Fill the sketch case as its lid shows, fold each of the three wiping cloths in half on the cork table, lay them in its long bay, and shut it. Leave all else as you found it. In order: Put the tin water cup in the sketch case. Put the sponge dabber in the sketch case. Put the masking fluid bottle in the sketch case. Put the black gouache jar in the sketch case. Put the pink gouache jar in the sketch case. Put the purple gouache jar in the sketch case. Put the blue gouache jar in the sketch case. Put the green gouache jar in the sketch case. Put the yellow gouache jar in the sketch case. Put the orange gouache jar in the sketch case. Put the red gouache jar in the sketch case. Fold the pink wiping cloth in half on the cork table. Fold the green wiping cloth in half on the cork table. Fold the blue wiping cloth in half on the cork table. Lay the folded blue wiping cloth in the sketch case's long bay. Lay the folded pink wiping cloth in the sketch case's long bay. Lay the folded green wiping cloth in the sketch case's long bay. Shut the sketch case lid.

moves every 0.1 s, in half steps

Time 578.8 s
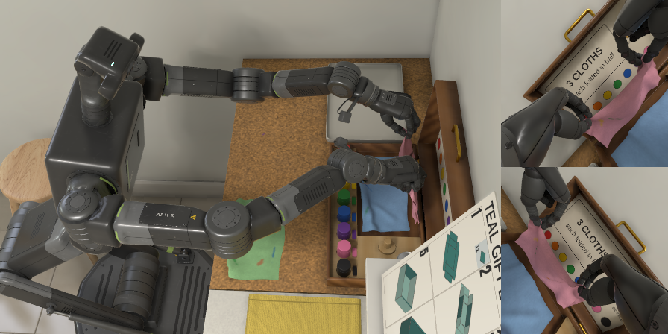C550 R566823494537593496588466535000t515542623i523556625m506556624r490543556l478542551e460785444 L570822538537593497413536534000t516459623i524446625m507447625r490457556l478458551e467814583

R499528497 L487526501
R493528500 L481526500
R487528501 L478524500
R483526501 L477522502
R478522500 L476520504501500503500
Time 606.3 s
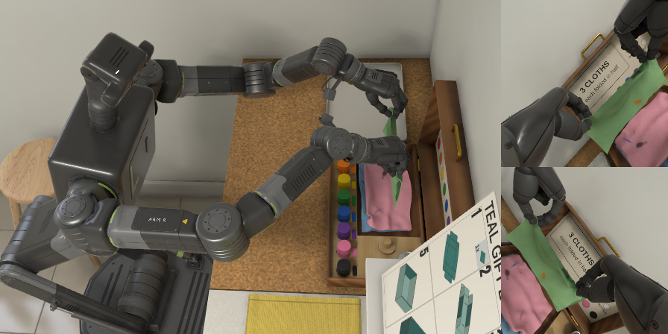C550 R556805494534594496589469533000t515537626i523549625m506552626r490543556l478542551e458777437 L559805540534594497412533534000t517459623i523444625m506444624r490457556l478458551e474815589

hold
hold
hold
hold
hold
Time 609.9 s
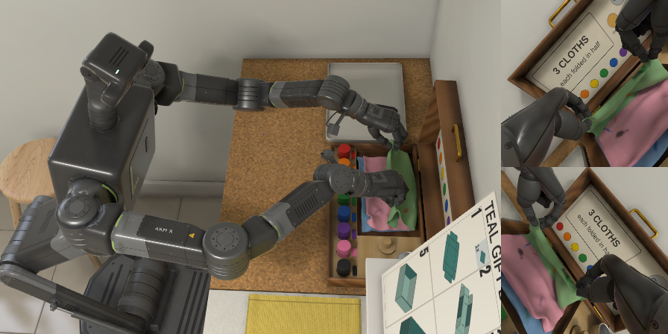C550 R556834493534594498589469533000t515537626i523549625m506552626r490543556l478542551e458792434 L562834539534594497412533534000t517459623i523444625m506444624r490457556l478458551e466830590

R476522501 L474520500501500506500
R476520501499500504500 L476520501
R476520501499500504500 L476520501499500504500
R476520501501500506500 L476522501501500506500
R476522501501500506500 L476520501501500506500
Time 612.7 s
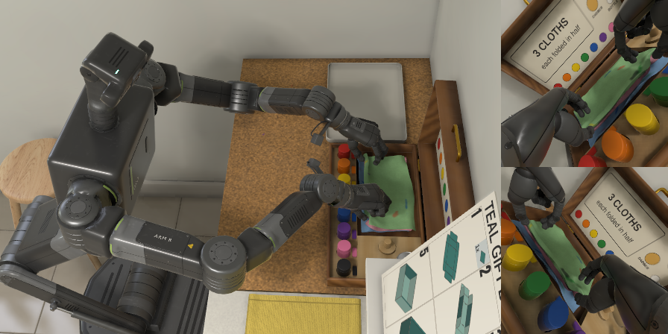C550 R544847494522598498593480532025t515527625i524566626m506567625r490540566l478540559e456796430 L548847540521598498408521534025t515473624i523434626m506433625r490459565l479461559e460837595

L496496499501500503500
R498494499501500503500l500499501 L496496499
R498494499
R498494499501500503500 L496496499501500503500
L496496499
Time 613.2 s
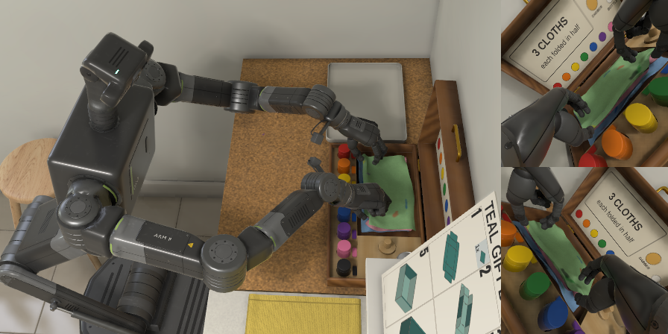C550 R544846494519598499593482532025t515527625i524566626m506567625r490540566l478539560e456796430 L547847540520598498408519534025t515473624i523434626m506433625r490459566l479461559e460836595

R497496498 L496494499
L497496498
hold
hold
R497494498 L497494498
R496492499501500503500 L496490499501500503500
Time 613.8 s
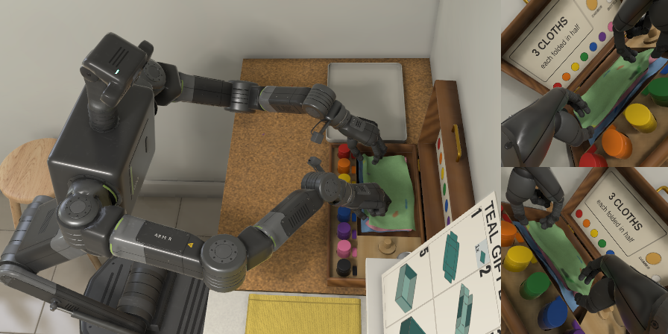C550 R543846494519598499593483532025t515527625i524566626m506567625r490540566l478539560e456796430 L547847540519598499408518534025t515473624i523434626m506433625r490459566l479461559e460836595

R494486498 L494484498
R493480500499500504500 L493480500499500504500
R492474497501500506500 L491476499499500504500
R491470496500502507500 L493470500500500507500
R491468492500504507500 L496466499
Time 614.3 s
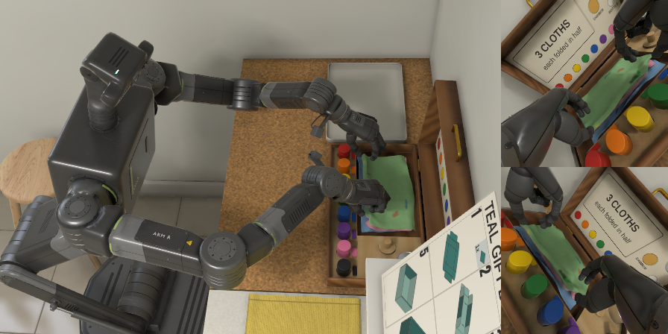C550 R542841493514599498594487532025t515527625i524566626m506567625r490540566l478539560e456793430 L545842540515599499407514534025t515473624i523434626m506433625r490459566l479461559e462834595

R491466492501504506500 L498462499501500506500
R493466488501504506500 L501462498501500506500
R494466487501506506500 L501462498
R494468487501506506500 L501466498499500504500
R493474488 L501472498
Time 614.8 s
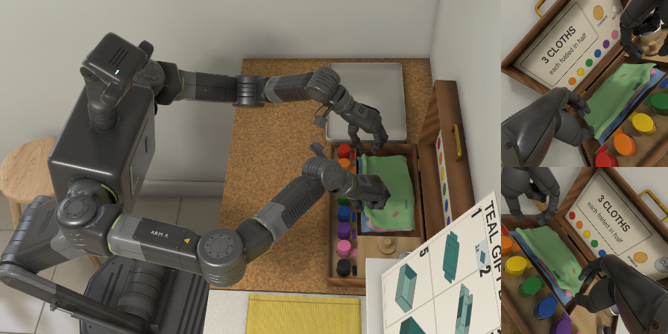C550 R541834491510600499596491528025t515527625i524566626m506567625r490540566l478539560e456788429 L546834540511599499407511534025t515473624i523434626m506433625r490459566l479461559e466829593

R494478491501504503500 L503478499
R495482492 L501482498502500501500
R498488496
L498494499
hold
hold
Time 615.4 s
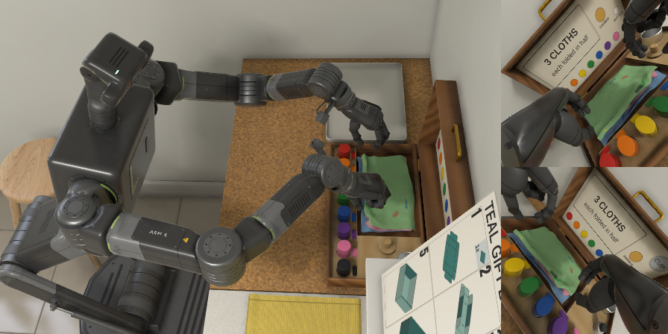C550 R540832490509600499596492526025t515527625i524566626m506567625r490540566l478539560e456787428 L547832540510599499407510534025t515473624i523434626m506433625r490459566l479461559e468827592

hold
R493496493 L498490496499500497500t500498500i500502500m500502500
R487494487501502498500 L499484494t500495499i500503499m500502499
R480490475 L500474493499498494500t500498500i500502500m500502500
R473488468502504497500 L500466488498496492500t500497499i500502499
R465484455501504496500 L502454487499496487500t500501500i500499500e509486497
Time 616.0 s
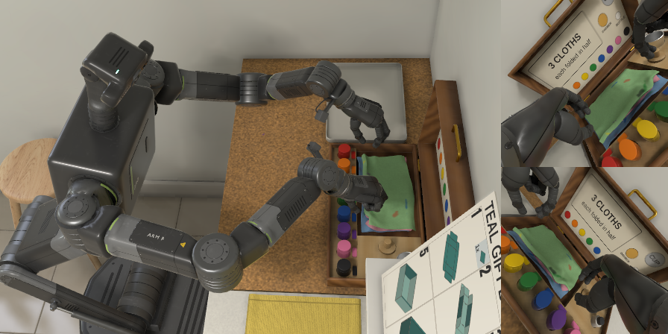C550 R538830487510600499596491525025t515527625i524566626m506567625r490540566l478539560e454786423 L547828539513599499407513533019t515470624i523436625m506435625r490459566l479461559e468826591

R457482448501506496500 L502446482497494486500e512482493
R450478438499506494500 L503434481497494483500t500501501
R444476432502508494500 L504428476496492481500
R437476428500508493500 L507424471497492479500
R433478427502508494500 L509422465497492479500
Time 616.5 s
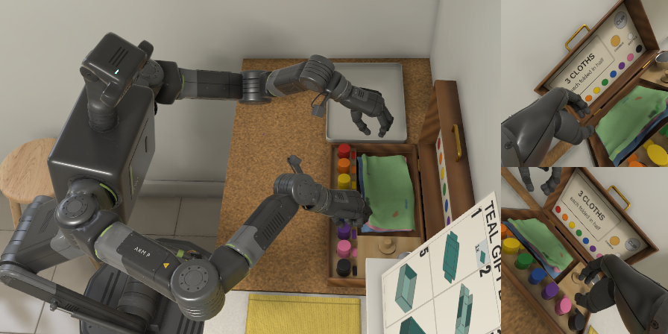C550 R526826472515599499597485519025t515527625i524566626m506567625r490540566l478539560e444784407 L549813534527596497408527527020t515471625i523435625m506435625r490459566l479461559e472821588

R425482432500508493500 L512426463496492481500
R420486436501508491500 L515428459496492481500
R416492442501508491500 L515430455495492482500
R414494446501508491500 L516430453495494482500
R412496447501508491500 L516434453493492481500
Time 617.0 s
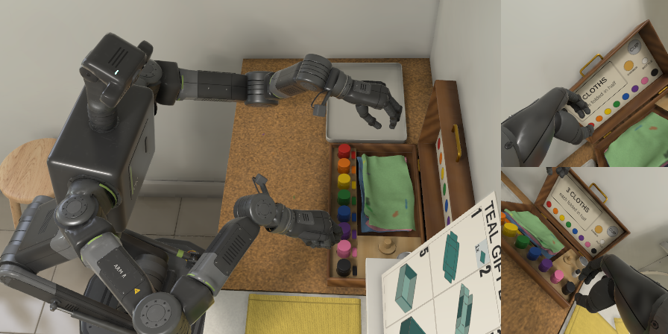C550 R508823458523597498597478513025t515527625i524566626m506567625r490540566l478539560e427785390 L553796524541591496411541521020t515470625i523435625m506435625r490459566l479461559e477814579

R415496451501508491500 L517436456495492482500
R425498458502508494500 L514444461497494483500
R433496463502506494500 L513448465495496485500
R446496469501504496500 L510460473496496488500
R454496475501504496500 L508466477497496491500
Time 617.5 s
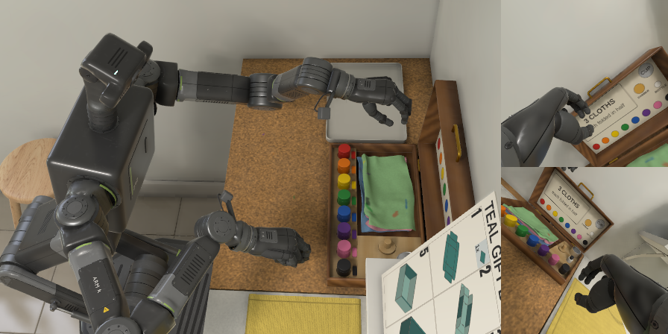C550 R491823447529596498595471507025t515527625i524566626m506567625r490540566l478539560e410787380 L557784515552585495416552515020t515470625i523435625m506435625r490459566l479461559e480808570

R466498483499504497500 L505474484498496492500
R476498489 L504480491
R486498496
R496498499500500500500
hold
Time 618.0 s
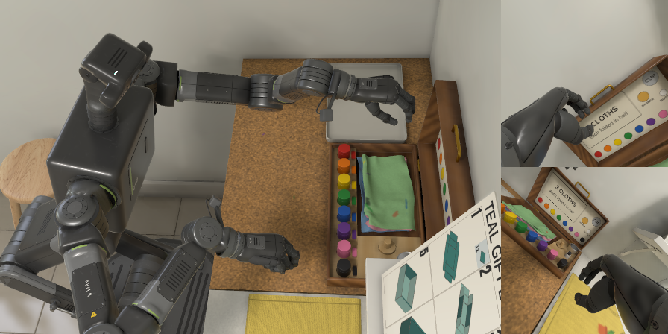C550 R486823444531595498595470505025t515527625i524566626m506567625r490540566l478539560e404787378 L559780512555583495418555513020t515470625i523435625m506435625r490459566l479461559e480806567

hold
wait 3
R499498504 L499498504
R498498506
hold
L498498503
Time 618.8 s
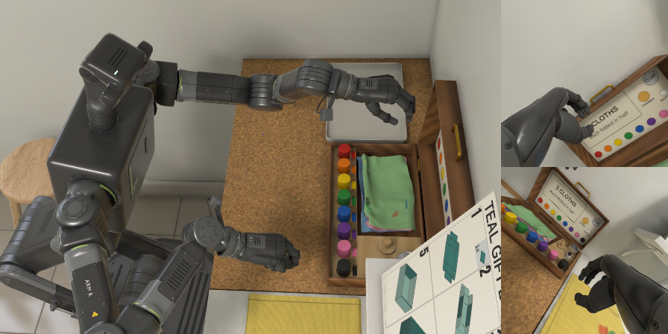C550 R486823445531595498595470505025t515527625i524566626m506567625r490540566l478539560e405787378 L559780512555583495418555513020t515470625i523435625m506435625r490459566l479461559e480806567

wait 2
L503494499499500497500t500499500
L509492494t500494499i500501500m500502499r500500499
L518490488498498496500t500498500m500502500r500501500
L524488482t500497499i501500500m500501500
L531484478498496496500t500495498i500502499m500503499r500500499l500500499
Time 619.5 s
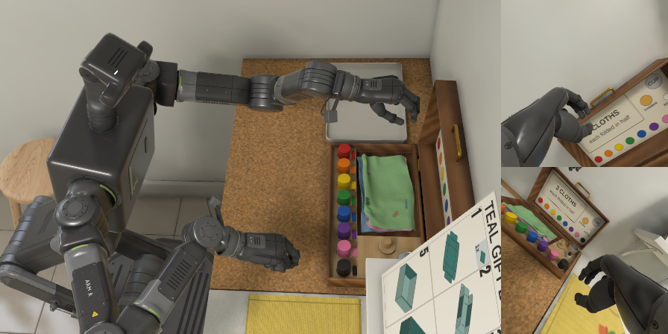C550 R486823445531595498595470505025t515527625i524566626m506567625r490540566l478539560e405787378 L562779510557582495419557511016t515467624i524436625m506437625r490460566l479461559e481805565

L536482471496496495500t500501500i500499500m500500501r500499500l500501500
L542480468496496495500t500497500i499501500m500502500l500500499
L548484467496496495500t501494499i499503500m500503499r500499498l500500498
L552490472497498493500t501490497i499505499m500504498r500500497l501500497
L551500476499498494500t500505501i501501501m500499501r500501501l500500501
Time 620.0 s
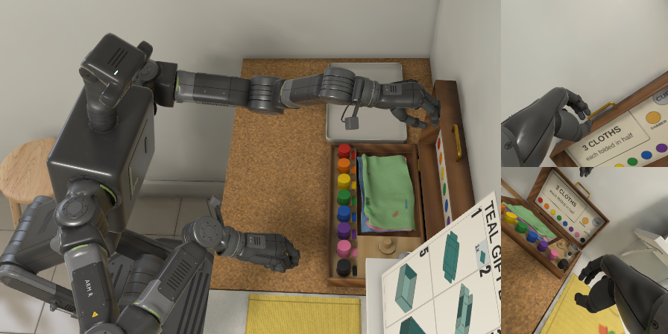C550 R486823445531595498595470505025t515527625i524566626m506567625r490540566l478539560e405787378 L573775502559580494420560508005t516460622i523439625m506441624r490459564l479461557e481797555

L547506483499498494500t499508502i501499501m500497501r500500502
L542508487r500500502l500500502
L533510490m500499500r500500501
L525506495l501500501
L514504497
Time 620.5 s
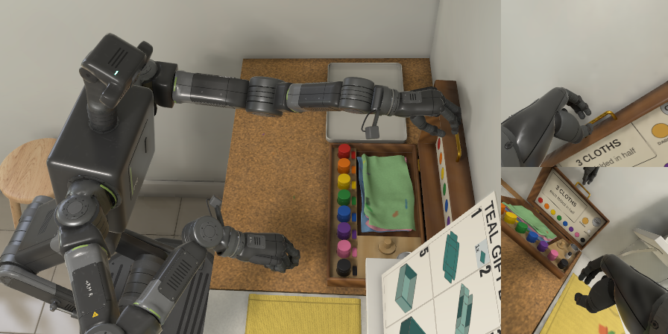C550 R486823445531595498595470505025t515527625i524566626m506567625r490540566l478539560e405787378 L583778498561579495421561507015t515468624i524438626m506438625r490460566l479461559e481792548

L509502501
L503498502
hold
hold
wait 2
L499502502
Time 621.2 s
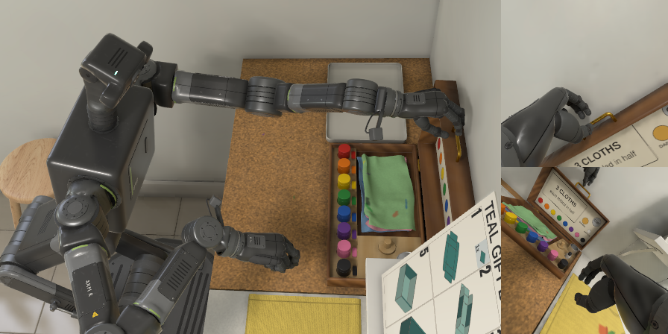C550 R486823445531595498595470505025t515527625i524566626m506567625r490540566l478539560e405787378 L584778498561579495422562507015t515468624i524438626m506438625r490460566l479461560e480791547

L501504503
L503506502
L505506503
L506506502
L504506501
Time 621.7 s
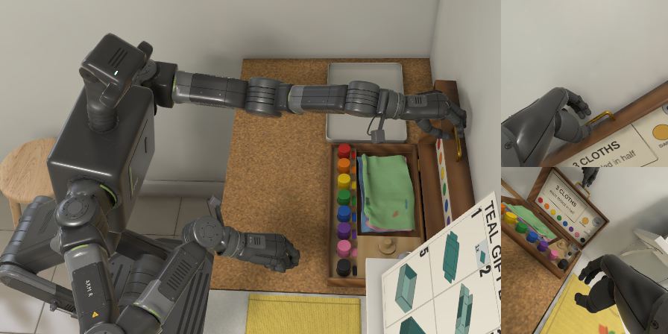C550 R486823445531595498595470505025t515527625i524566626m506567625r490540566l478539560e405787378 L585780498561579495421562507015t515468624i524438626m506438625r490460566l479461560e480791547

L504506501
L503506502
L505508503
L505506503
L503508502
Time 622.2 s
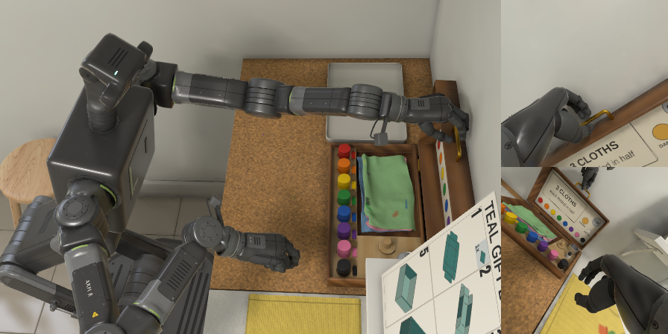C550 R486823445531595498595470505025t515527625i524566626m506567625r490540566l478539560e405787378 L587782498561579495422562507015t515468624i524438626m506438625r490460566l479461560e480791546

L503506502
L503508502498502499500
L505506503
L505504503
L502502504
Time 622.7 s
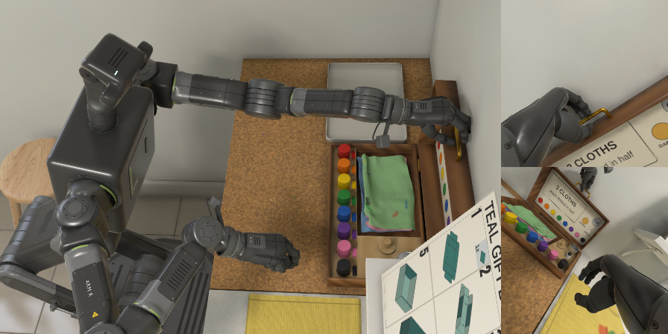C550 R486823445531595498595470505025t515527625i524566626m506567625r490540566l478539560e405787378 L588784498562579494422562507014t515468624i524438626m506439625r490460566l479461560e480791546

hold
hold
hold
Lt500497500i500503500m500501501
Lt500495500i500505500m500504501
Lt500495500i500506500
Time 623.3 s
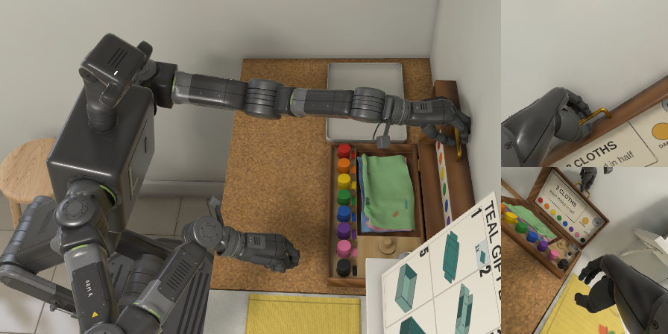C550 R486823445531595498595470505025t515527625i524566626m506567625r490540566l478539560e405787378 L589784498562578494422562507010t515466625i524441626m506441626r490460566l479461560e480791546

Lt500495500i500506500m500506500
Lt500495500i500506500m500506500
Lt500495500i500506500m500506500
Lt500498499i499502499m500501499
Lt501492497i498505497m500503497r500500499l500500499
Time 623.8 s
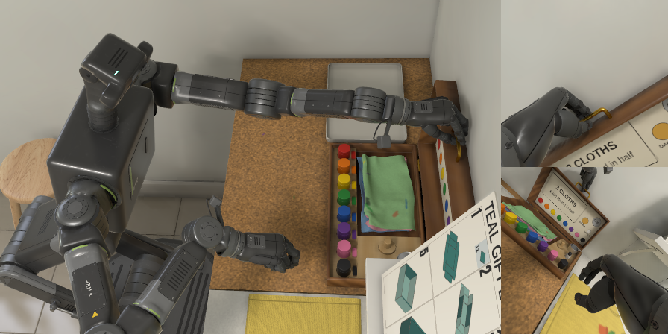C550 R486823445531595498595470505025t515527625i524566626m506567625r490540566l478539560e405787378 L589784498562578494422562507000t515462625i525445627m506447626r490460566l479461560e480791546

Lt502486494i497509496m499505496r500500497l500500497
Lt502482493i498509495m499507496
Lr500500497l501500497
L496494502i498508496r500500497l501499497
Li498508497m500505498r500500497
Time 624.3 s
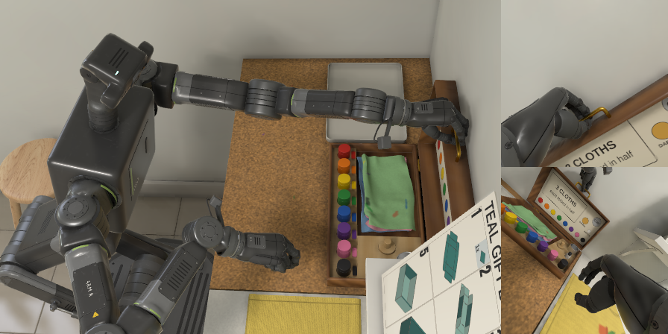C550 R486823445530595498595470505025t515527625i524566626m506567625r490540566l478539560e405787378 L589785498561579494422562507000t515459624i523448625m506449624r490460562l479461556e480791546

L496494502r500500497l500500498
Lr500500497l500500498
hold
Lr500499497l500499498
hold
hold
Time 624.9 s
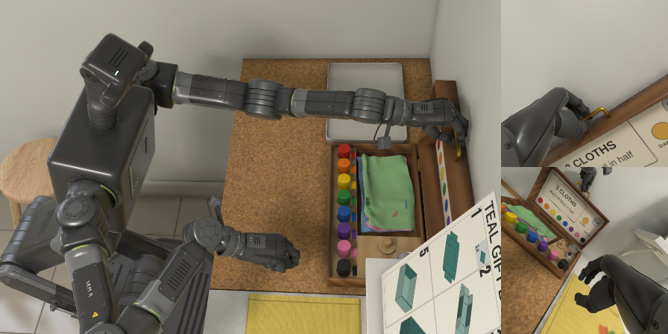C550 R486823445531595498595470505025t515527625i524566626m506567625r490540566l478539560e405787378 L589785498562579494422562507000t515459624i523448625m506449624r490459557l479459552e480791546

Lt501485494m500504498r499499499l500499499
hold
L496492502
Lr500498499
hold
L493492503
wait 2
L496492502
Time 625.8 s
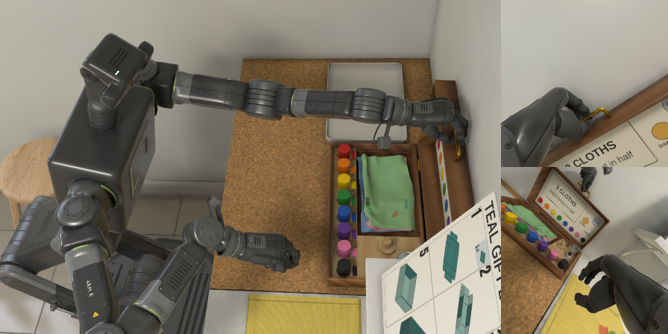C550 R486823445530595498595470505025t515527625i524566626m506567625r490540566l478539560e405787378 L589785498562579494422562507000t515459624i523448625m507450624r490457556l478458551e480792546

hold
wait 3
L493492503
L489492502
L485490505501498498500
L481490504
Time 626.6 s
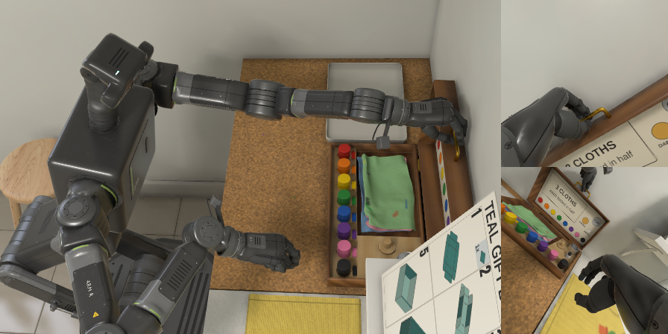C550 R486823445530595498595470505025t515527625i524566626m506567625r490540566l478539560e405787378 L588785498562578494422562507000t515459624i523449625m506450624r490457556l478458551e480793546

L478490505e503508514
L475490505
L471490505
L468490505501500498500
L463490505
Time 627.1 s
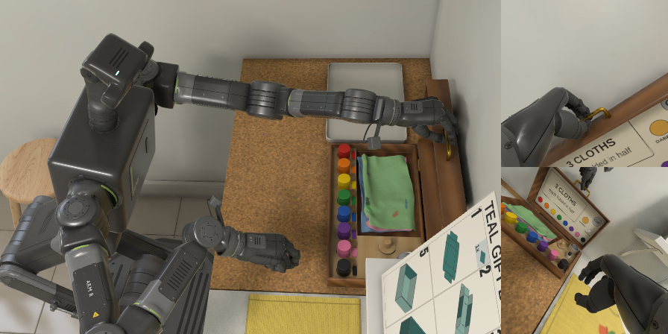C550 R486823445530595498595470505025t515527625i524566626m506567625r490540566l478539560e404787378 L583784498563578495422563507000t515459624i523449625m506450624r490457556l478458551e481797550

L461492505499500497500
L458492506
L455490506499500497500
L455490506i499506498m499503499
L455492506
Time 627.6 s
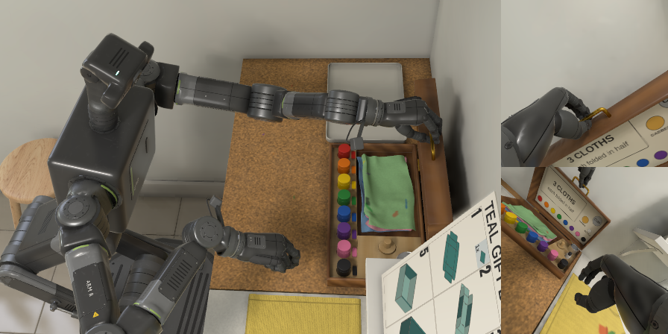C550 R486823445530595498595470505025t515527625i524566626m506567625r490540566l478539560e404787378 L574784499564576495424565507000t515460624i523449625m506450624r490457556l478458551e480804555

L455494506499500497500
L456496505
L456498505
L456500505
L455500506501500498500
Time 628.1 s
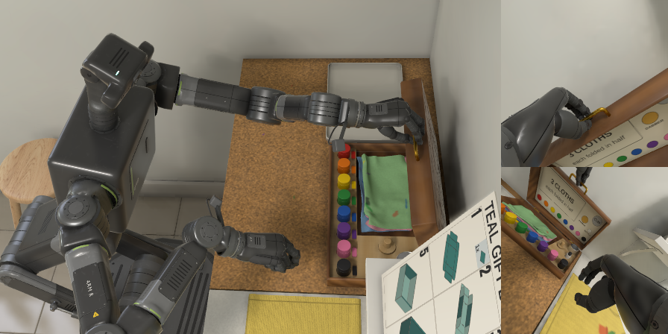C550 R486823445530595498595470505025t515527625i524566626m506567625r490540566l478539560e404787378 L565785500565575495425566506000t515460624i523448625m506450625r490457556l478458551e479810559

L456502505e495520518
L456502505499500497500e495520518
L458504506e493520517
L458504506499500497500
L458504506
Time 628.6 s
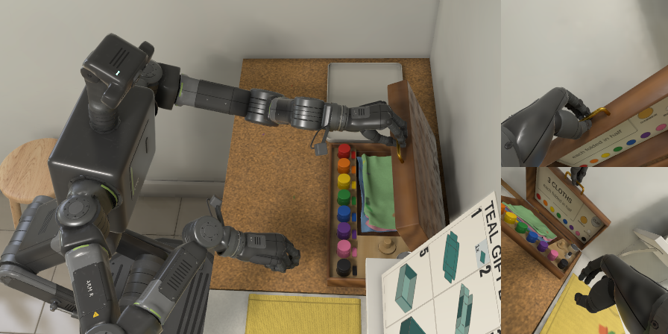C550 R486823445531595498595470505025t515527625i524566626m506567625r490540566l478539560e404787378 L556787501567574494426567506000t515460624i524448625m506450625r490457556l478458551e478815563

L458506506
L459508504499500497500
L463508505t500483493m500502498
L466506504
L469504504
